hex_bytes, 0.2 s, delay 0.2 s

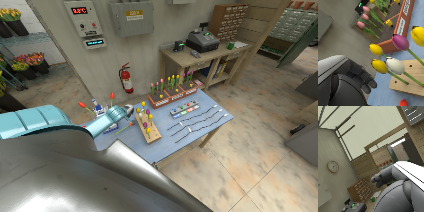R 361 -78 179, -33 22 92, 88 -27 38, 96, tips 15 -12 123, 21 106 124, 4 106 125. L -199 593 431, -13 98 12, -17 10 -98, 36, tips 15 -21 124, 22 -72 126, 4 -72 125. Base. Head 34 49. Camera 777, 0 75 66, 100 0 0

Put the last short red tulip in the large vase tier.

8008008008008008000008008008008008008008008008007A67E589781C900688A02800800800800800800800800800800800800800800
